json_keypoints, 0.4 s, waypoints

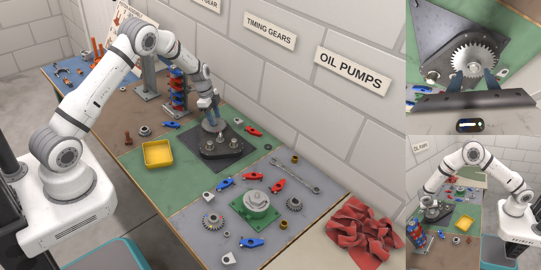R 693 71 82, 16 -30 -94, 88 48 0, 50. Base. Camera -1 -792 1009, 43 59 -68, 81 -58 1
{"arm": {"points": [673.2, 107.2, 194.5, 662.3, 54.3, 81.8, 723.3, 88.0, 81.7]}, "base": [0.0, 0.0, 0.000]}

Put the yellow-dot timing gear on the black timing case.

{"arm": {"points": [664.9, 48.0, 230.4, 664.9, -0.3, 115.1, 725.0, 34.1, 121.7]}}
